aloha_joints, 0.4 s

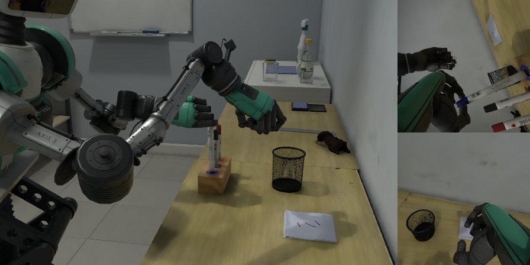R joints 78 22 -49 95 32 -92 82, 647 -42 943, 17 36 -92, 90 -44 -1, 16, tips 17 25 106, 17 68 107, 7 44 74, -10 41 66, -21 39 60. L joints 46 31 -57 131 -27 -76 -14, 544 72 934, 82 52 -23, -56 82 -13, 1, tips 15 -35 106, 18 -57 108, 7 -45 63, -10 -43 55, -22 -42 50. Torso joints 161. Base. Camera 473 -1024 1259, 3 95 -31, 100 -3 0
[0.805, 0.541, -0.987, 2.293, -0.468, -1.330, -0.239, 0.01, 0.015, -0.035, 0.106, 0.018, -0.057, 0.108, 0.007, -0.045, 0.063, -0.010, -0.043, 0.055, -0.022, -0.042, 0.050, 1.356, 0.386, -0.862, 1.663, 0.550, -1.608, 1.433, 0.16, 0.017, 0.025, 0.106, 0.017, 0.068, 0.107, 0.007, 0.044, 0.074, -0.010, 0.041, 0.066, -0.021, 0.039, 0.060, 0.161, 0.000, 0.000, 0.000]

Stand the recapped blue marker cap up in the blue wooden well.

[0.787, 0.547, -0.998, 2.279, -0.493, -1.311, -0.218, 0.00, 0.015, -0.044, 0.101, 0.021, -0.046, 0.101, 0.007, -0.044, 0.063, -0.010, -0.043, 0.056, -0.021, -0.041, 0.051, 1.356, 0.386, -0.862, 1.663, 0.550, -1.607, 1.433, 0.16, 0.017, 0.026, 0.106, 0.017, 0.068, 0.107, 0.007, 0.044, 0.074, -0.010, 0.041, 0.066, -0.021, 0.039, 0.060, 0.161, 0.000, 0.000, 0.000]
